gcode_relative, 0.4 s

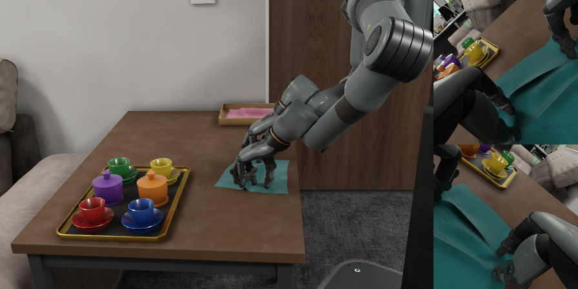R 336 216 17, -1 5 -100, 88 48 2, 24, tips 16 24 124, 24 56 126, 6 72 124, -13 40 67. L 269 356 17, 3 -3 -100, -95 -31 -2, 32, tips 16 -15 124, 24 -50 125, 6 -78 125, -13 -40 67. Base. Camera -338 1290 584, 57 -73 -38, -80 -60 -4

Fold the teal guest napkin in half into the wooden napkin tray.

T1 G91 G1 X-1.5 Y-0.5 Z-0.7 A-0.2 B0.1 C0.1 S4.4
T1 M100 (thumb) 0.1 4.0 -0.7
T1 M100 (index) 0.6 -0.3 -1.0
T2 G91 G1 X-0.8 Y0.0 Z-0.5 A0.0 B0.0 C0.0 S0.0
T2 M100 (thumb) 1.6 -22.7 -6.0
T2 M100 (index) -1.0 10.3 -4.8
T2 M100 (middle) 0.0 12.2 -4.0
T2 M100 (ring) 0.2 -0.1 -4.8
